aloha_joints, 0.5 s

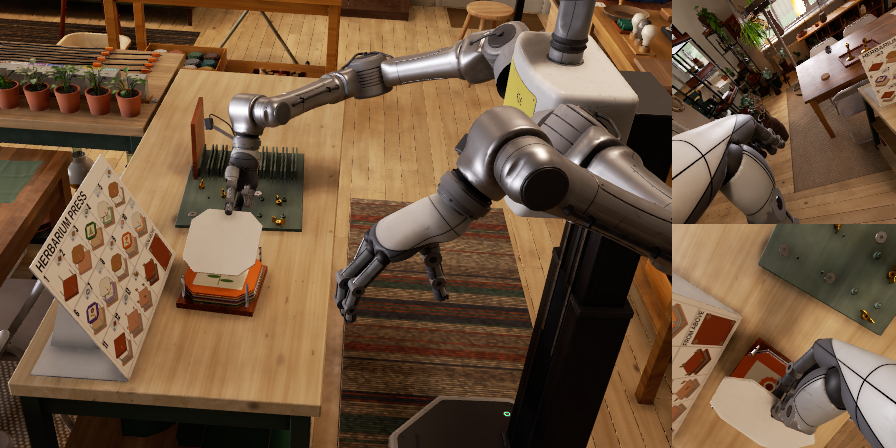R joints 52 43 -53 92 81 -70 146, 692 -96 160, 11 90 -43, -5 -43 -90, 0, tips 17 43 134, 26 58 135, 7 58 135, -11 47 60. L joints 125 130 -101 99 -87 80 -172, 404 615 513, 0 -1 -100, -97 -26 0, 104, tips 9 10 133, 25 -112 135, 6 -113 135, -11 -113 131. Torso joints 832. Base. Camera 507 1358 1107, -3 -83 -55, -100 0 6
[2.184, 2.273, -1.765, 1.730, -1.512, 1.389, -3.008, 1.00, 0.009, 0.010, 0.133, 0.025, -0.112, 0.135, 0.006, -0.113, 0.135, -0.011, -0.113, 0.131, 0.905, 0.751, -0.923, 1.606, 1.418, -1.213, 2.549, 0.00, 0.017, 0.043, 0.134, 0.026, 0.058, 0.135, 0.007, 0.058, 0.135, -0.011, 0.047, 0.060, 0.832, 0.000, 0.000, 0.000]

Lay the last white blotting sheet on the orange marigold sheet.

[2.183, 2.273, -1.765, 1.730, -1.512, 1.390, -3.008, 1.00, 0.009, 0.010, 0.133, 0.025, -0.112, 0.135, 0.006, -0.113, 0.135, -0.011, -0.113, 0.131, 0.897, 0.746, -0.930, 1.606, 1.399, -1.204, 2.556, 0.00, 0.016, 0.059, 0.128, 0.024, 0.051, 0.132, 0.006, 0.052, 0.132, -0.011, 0.046, 0.061, 0.832, 0.000, 0.000, 0.000]
